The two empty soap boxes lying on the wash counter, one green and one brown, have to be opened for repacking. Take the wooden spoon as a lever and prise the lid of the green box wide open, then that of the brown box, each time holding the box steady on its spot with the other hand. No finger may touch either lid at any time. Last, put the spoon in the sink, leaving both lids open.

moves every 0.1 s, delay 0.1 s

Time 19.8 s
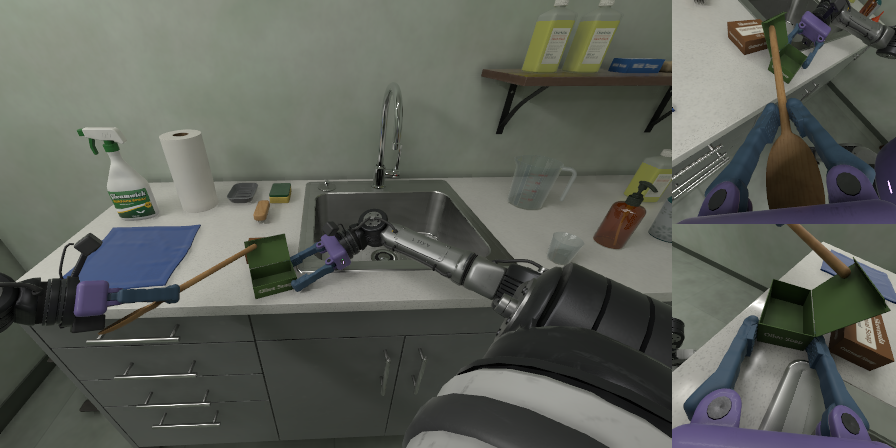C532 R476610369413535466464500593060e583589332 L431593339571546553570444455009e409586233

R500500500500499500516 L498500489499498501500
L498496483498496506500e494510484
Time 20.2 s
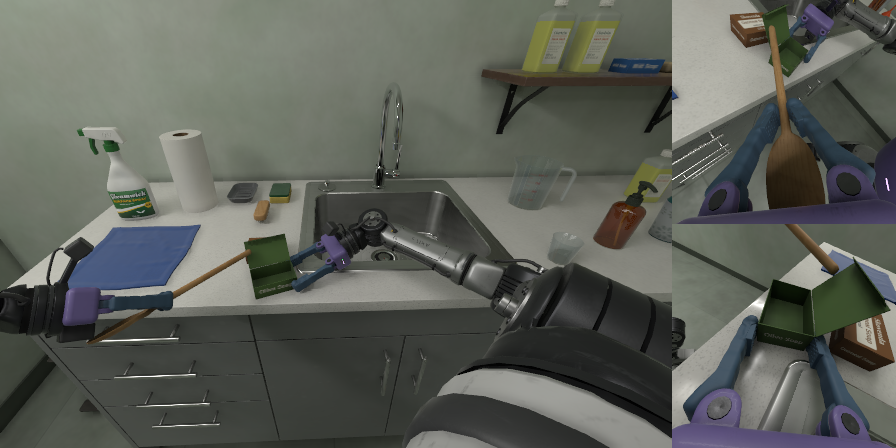C532 R476611369413535465463500593070e582590332 L430592333565552556576448460009e407590229

R512496505 L499500489498493511500
R516495507 L499504496498496507500
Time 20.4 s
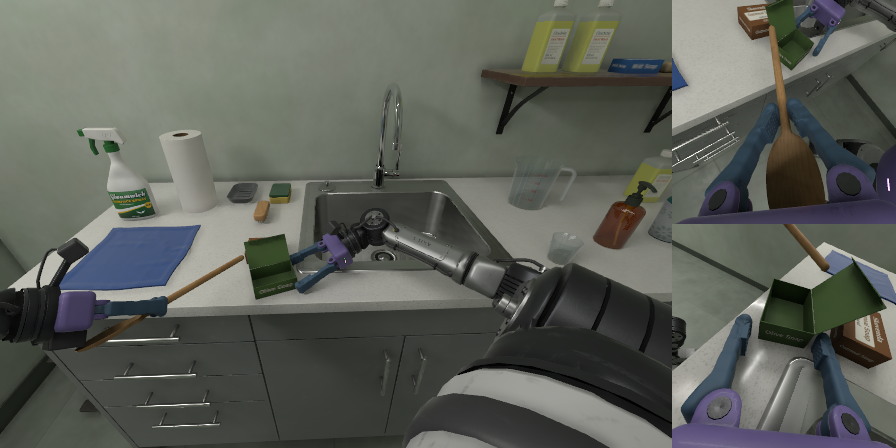C532 R478610369413535465463500593076e583589332 L430591330556559559583455467009e404591225

R516494509500501501500 L499507501
R509494518500505500500 L499505502
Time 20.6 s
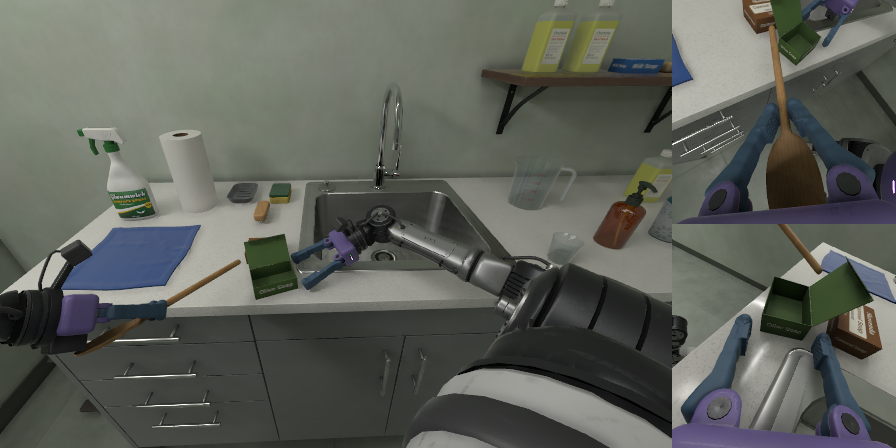C532 R482609371413535466464500593076e585588332 L430593329552562559585458469009e403591223

R500496528500510500500
R494498532500513500500
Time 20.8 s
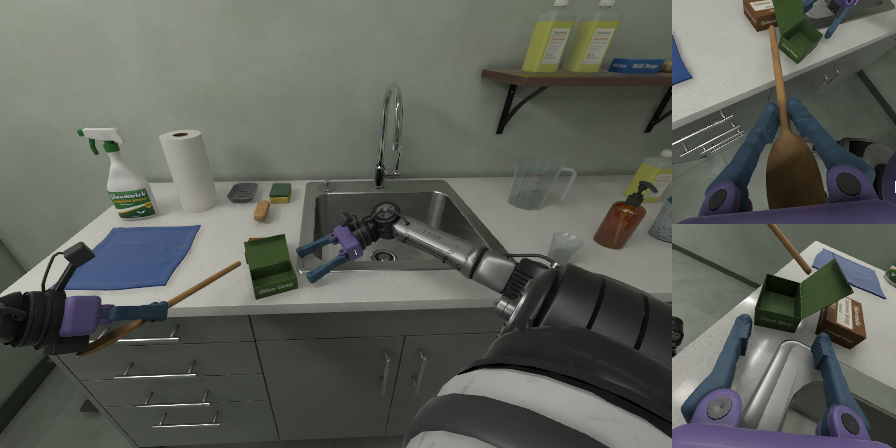C532 R483608376411535471469500595076e586587332 L430593329552562559585458469009e403591223

R491499531500513500500 L500500500
R488499530500513500500
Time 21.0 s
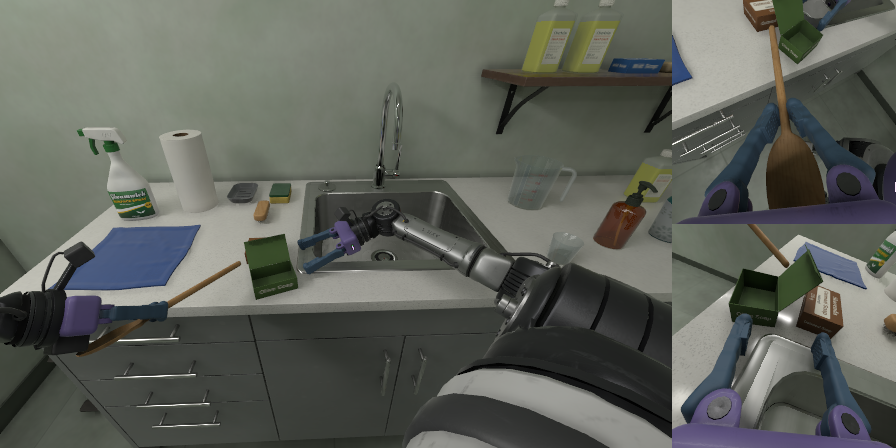C532 R482607383409535479478500598076e585587333 L430593329552562559585458469009e403591223

R487501527500513500500
R491501517501508500500
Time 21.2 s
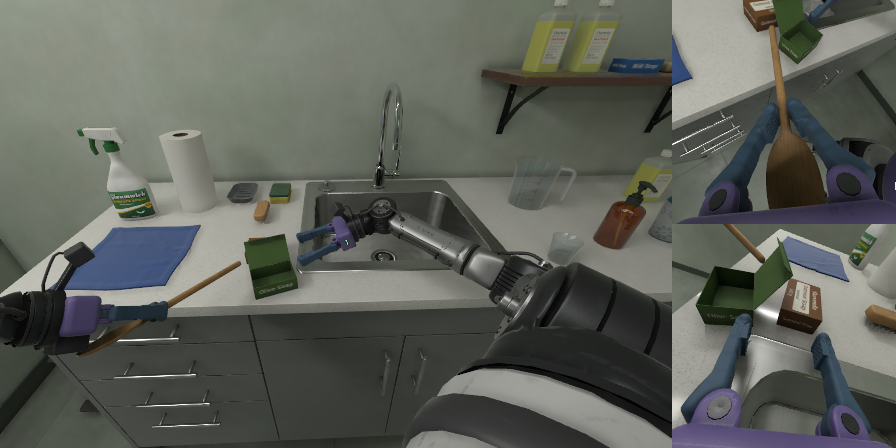C532 R479607390407535488488501599076e582587334 L430593329552562559585458469009e403591223

hold
hold
